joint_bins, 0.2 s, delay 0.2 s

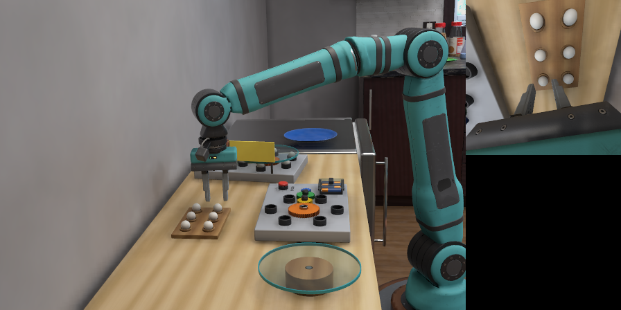R joints -31 4 100 0 76 105, 605 326 914, 0 0 -100, 96 27 0, 33. Camera 142 1534 1392, 31 -91 -28, -95 -31 -6

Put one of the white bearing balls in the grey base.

128 128 130 128 127 128 77
